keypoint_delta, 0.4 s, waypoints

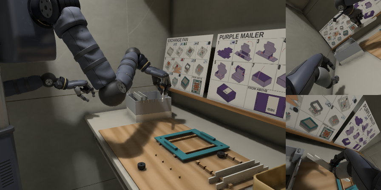R 89 216 1025, 16 99 -2, 98 -16 -13, 0, tips 15 42 123, 24 53 126, 7 54 125, -10 43 56, -22 42 51. L -288 259 1144, 46 85 26, -74 53 -42, 12, tips 15 -28 124, 15 -66 125, 6 -44 74, -10 -40 66, -21 -40 59. Base. Camera 1189, -1 22 98, 100 3 0

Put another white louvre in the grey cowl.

R449494631492500507491501520t508547466i493473484m497475483r500500500l500500500 L500500500503497502497502498t500499500i500500500m500500500r500500500l500500500 B500500500
